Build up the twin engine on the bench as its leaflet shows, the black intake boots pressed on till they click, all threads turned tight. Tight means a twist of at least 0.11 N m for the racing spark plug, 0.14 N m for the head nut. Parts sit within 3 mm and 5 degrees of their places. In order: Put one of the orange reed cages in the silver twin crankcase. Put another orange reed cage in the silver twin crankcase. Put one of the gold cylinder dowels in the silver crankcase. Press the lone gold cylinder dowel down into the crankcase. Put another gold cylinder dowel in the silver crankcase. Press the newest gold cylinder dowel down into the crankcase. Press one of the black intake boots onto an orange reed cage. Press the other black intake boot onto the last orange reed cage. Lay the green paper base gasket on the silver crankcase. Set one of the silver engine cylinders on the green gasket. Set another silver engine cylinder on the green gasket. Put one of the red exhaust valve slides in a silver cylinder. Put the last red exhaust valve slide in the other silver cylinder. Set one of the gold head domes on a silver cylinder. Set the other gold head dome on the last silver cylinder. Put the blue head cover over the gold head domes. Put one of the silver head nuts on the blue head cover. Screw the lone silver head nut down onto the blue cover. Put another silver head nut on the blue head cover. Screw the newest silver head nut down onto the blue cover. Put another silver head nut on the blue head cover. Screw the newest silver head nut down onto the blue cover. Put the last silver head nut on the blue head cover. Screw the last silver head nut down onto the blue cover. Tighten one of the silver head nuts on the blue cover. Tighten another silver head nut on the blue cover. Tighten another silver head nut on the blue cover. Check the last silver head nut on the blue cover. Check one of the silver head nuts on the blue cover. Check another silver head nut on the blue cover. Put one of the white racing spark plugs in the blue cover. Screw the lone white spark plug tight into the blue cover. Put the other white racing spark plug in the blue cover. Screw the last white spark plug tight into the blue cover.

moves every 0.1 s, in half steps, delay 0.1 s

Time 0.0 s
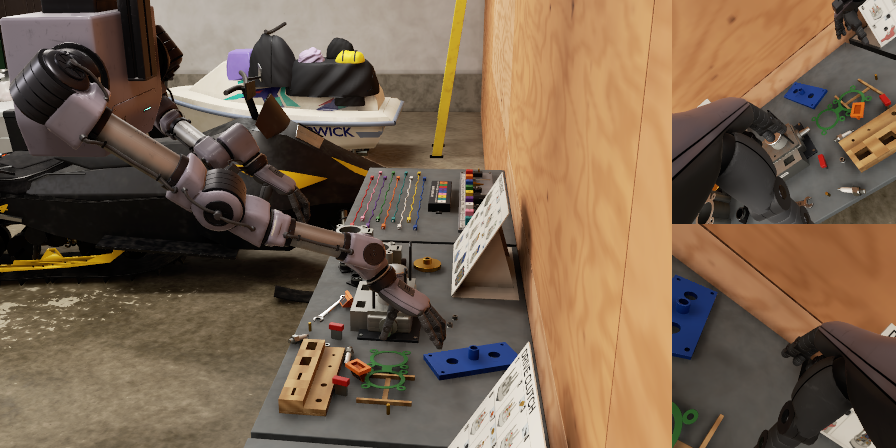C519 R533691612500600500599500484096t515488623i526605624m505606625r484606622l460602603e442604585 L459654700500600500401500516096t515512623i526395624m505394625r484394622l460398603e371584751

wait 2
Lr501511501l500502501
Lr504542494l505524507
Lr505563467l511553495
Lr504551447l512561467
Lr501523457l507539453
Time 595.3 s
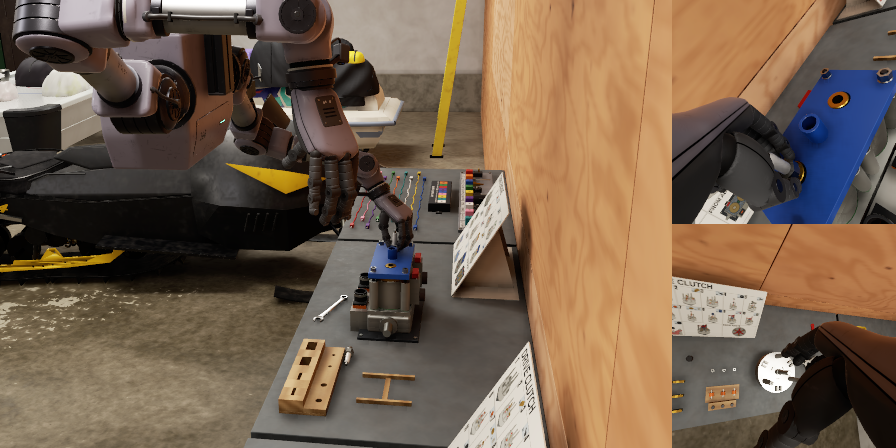C519 R489574502464589529561546436096t515488623i526605624m505606625r484606622l460602603e410516497 L533688741500600500421501562017t515471625i522438626m505438626r489460566l473462559e440611749

L498500502502524502500t501491497i499506497m500504497r500500498l500500499
L498500502502546502500t501484495i499509497m500506496r500500497l500500497
L500500502500558500500t501485495i499510497m500508497
L500498500498562500500t500485495i499511497m500508497r500500497
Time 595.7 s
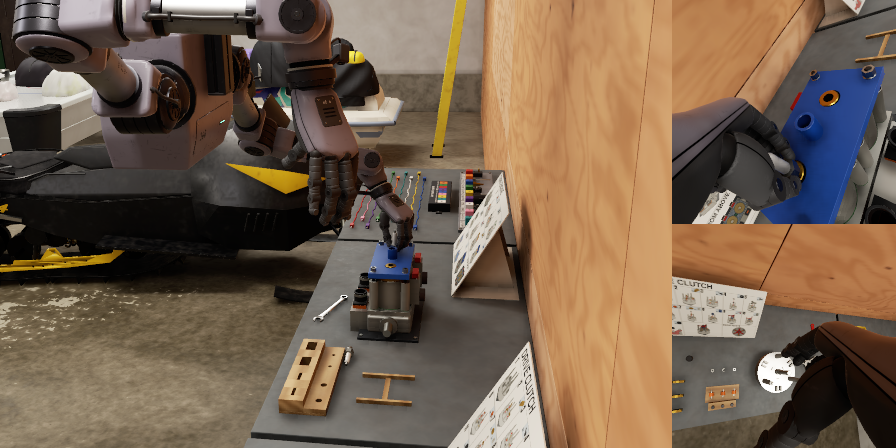C519 R489574501464589529561546436096t515488623i526605624m505606625r484606622l460602603e410516497 L533688742500600501433499574015t516469624i522438625m505439625r489460565l473462558e444612748

L500498500500562500500r500500497l500500498
L500498500500562500500t497485496l500500498
L500498500500562502500t496485495m500506497r500500497l500500498
L500498498500558502500t497489497i499508498m500505498
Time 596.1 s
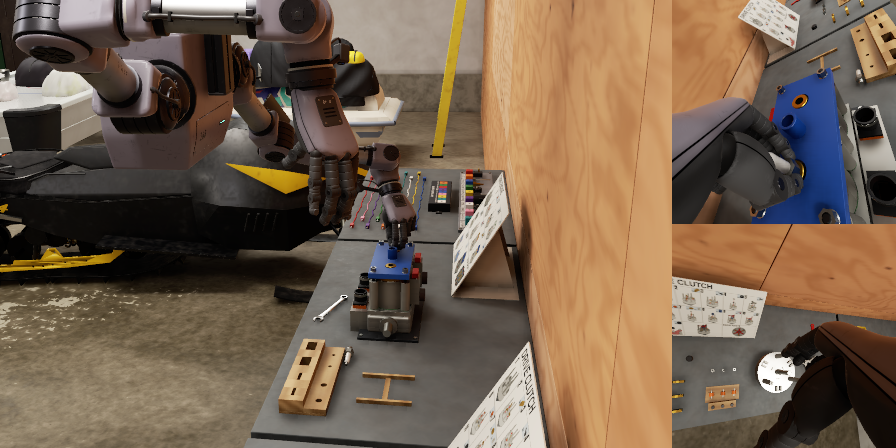C519 R489574502464589529561546436096t515488623i526605624m505606625r484606622l460602603e410516497 L533688742501600500472500596014t518469624i522438626m505441625r489460561l473462555e457615742

L500498498500538500500t499496499i500503499m500501499r500500501l500500501
Lt503500500i500500499m500499500
L496500500t502500500i500499500m500498501
L496500500502500502500t501500500i500499500m500498501
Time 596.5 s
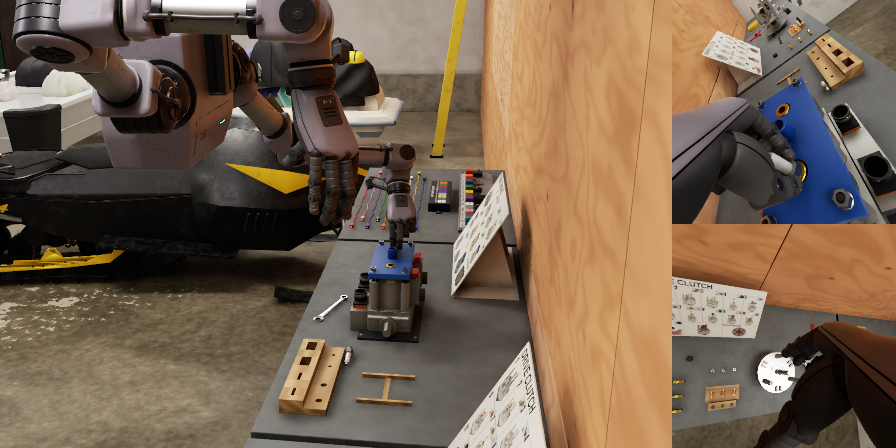C519 R489574502464589529561546436096t515488623i526605624m505606625r484606622l460602603e410516497 L534688741501600499500501600015t517470624i522438626m505441625r489460561l473463555e467615736

Lt501500499i500499500m500498500
L498502500t501502500i500497500m500496500
Lt500505500i501494500m500492500r500500501l500500501
Lt498505500i500496500m500491500r500500503l500500503
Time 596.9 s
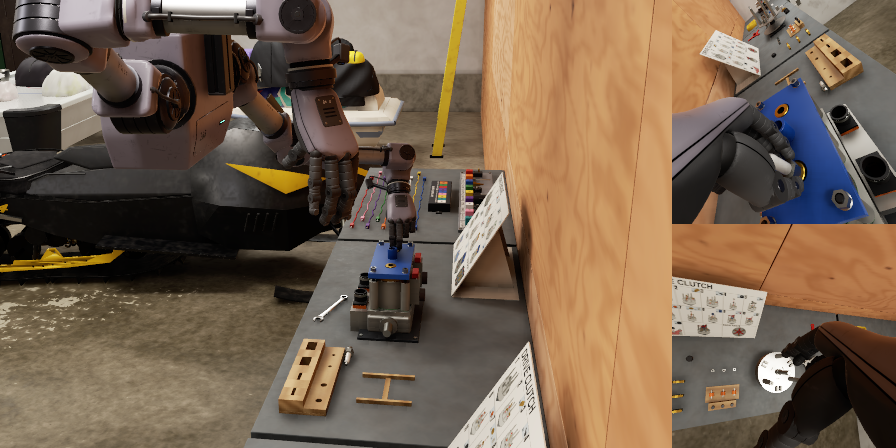C519 R489574502464589529561546436096t515488623i526605624m505606625r484606622l460602603e410516497 L533688741500600500500500600019t518471624i522436626m505438625r489460561l473462556e467615736

Lt498503500m500495500r500500504
Lt498500500m500499500
Lr500500502l500500501
Lm500501500l500500501
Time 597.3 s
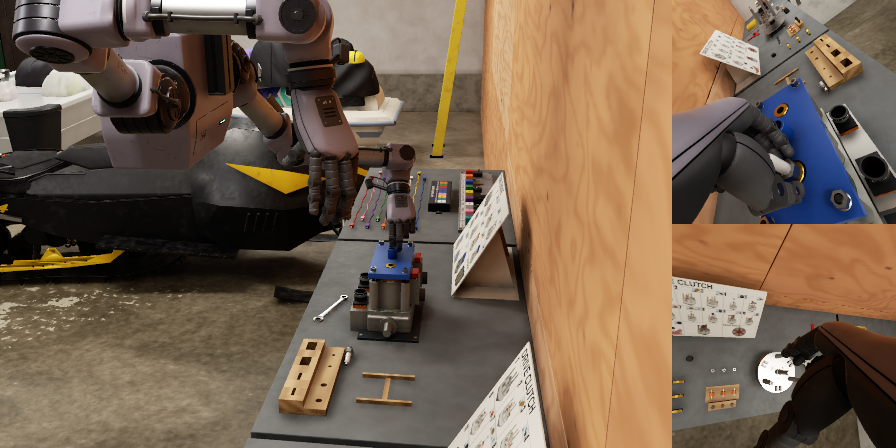C519 R489574502464589529561546436096t515488623i526605624m505606625r484606622l460602603e410516497 L533688741500600500500500600028t516475624i522432626m505431625r489460565l473462558e467615736

Lt499499500m500501500
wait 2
L500500500500460500500
L498500502500420500500
L492502503500404500500
L498500498500402498500
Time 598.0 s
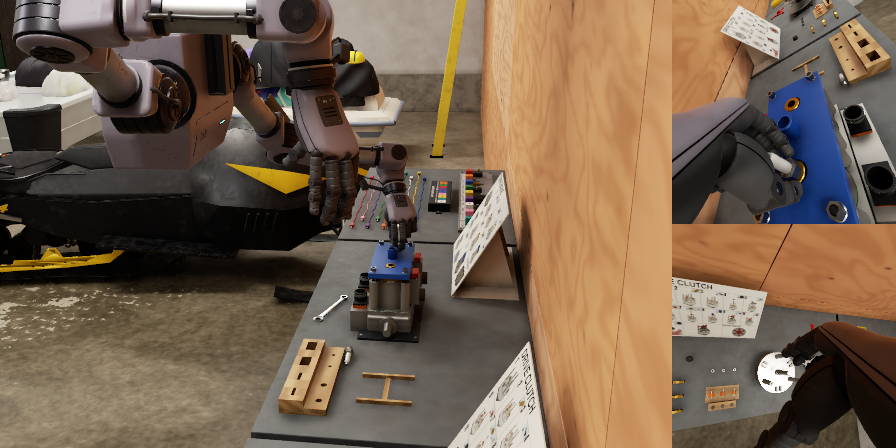C519 R489574502464589529561546436096t515488623i526605624m505606625r484606622l460602603e410516497 L533688742499600501472499596027t515474624i522432626m505432625r489460566l473462559e457615742

L500500496498406498500
L498500498498410498500i500503499
L498500496500414498500t500496500i499506499m500504500
L500500496500418496500t500495500i500502500m500505500
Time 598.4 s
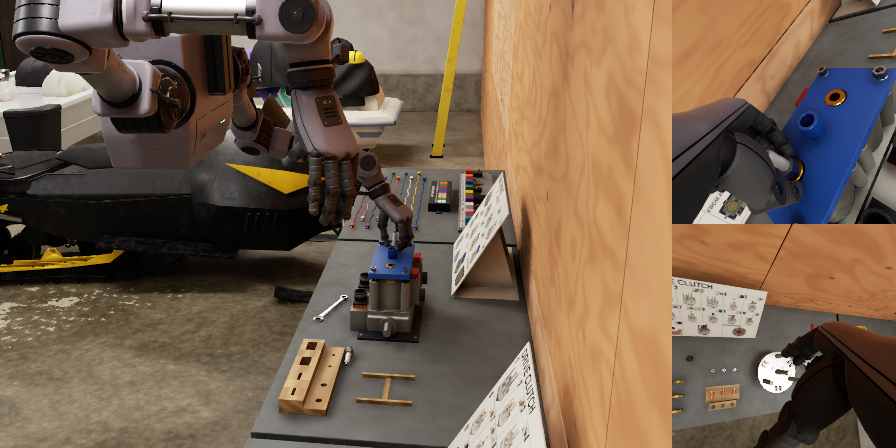C519 R489574502465589529561546436096t515488623i526605624m505606625r484606622l460602603e410516497 L532688742498600501417498556027t515474624i522432626m505432625r489460566l473462559e439611749

L500498496500428496500t500495500m500505500
L500498498500460496500t500496500i500499500m500500499
Lt500496500m500499500
Lt500496500
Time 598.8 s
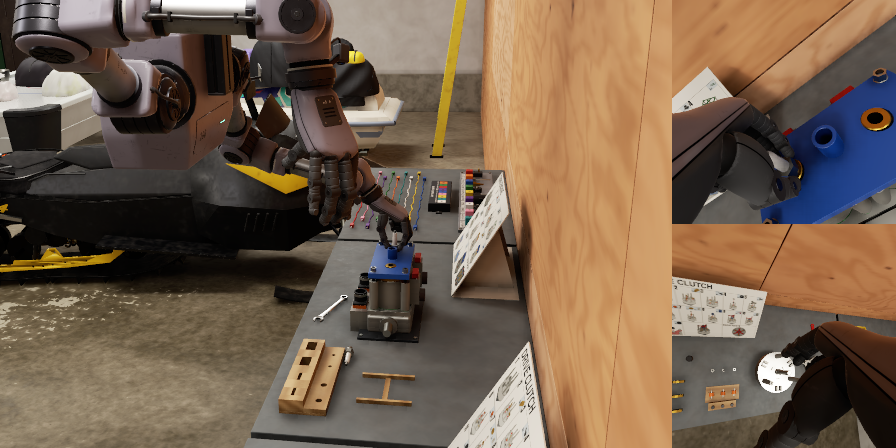C519 R489574501465589529561546436096t515488623i526605624m505606625r484606622l460602603e410516497 L532688741500600500401500513019t515469624i522434626m505435625r489460566l473462559e430616745

L500500500500508500500t500498499i500502499m500502499
L500500500500532500500t501492497i500506498m500505498r500500499l500500499
L500500502500552500500t501486495i499509498m500508497r500500497l500500497
L500500502500560500500t501484495m500508497
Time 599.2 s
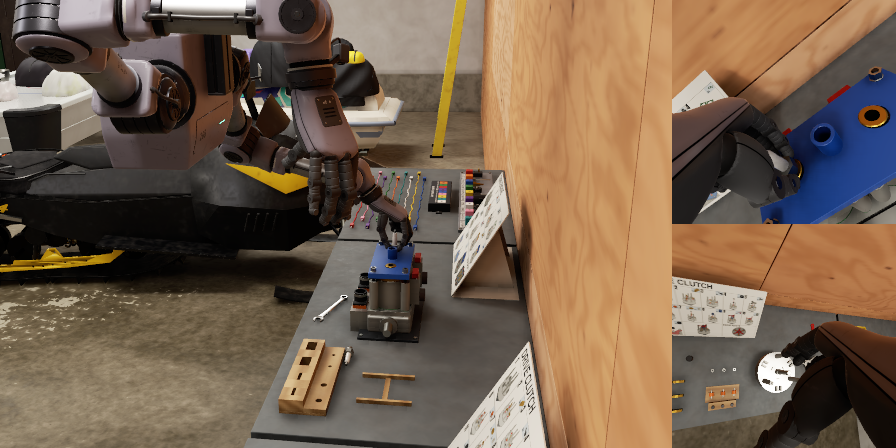C519 R489574501464589529561546436096t515488623i526605624m505606625r484606622l460602603e410516497 L532688741500600500403500522017t515467624i522435625m505435625r489460566l473462559e432614747

L500500500500562500500t500485495i499509498r500500497
L500500498500562500500t500491497i499507498m500504499r500500497l500500498
L500500496500564500500t499491497i499509498l500500498
L498500494498562502500t499489496i499510497r500500497l500500498
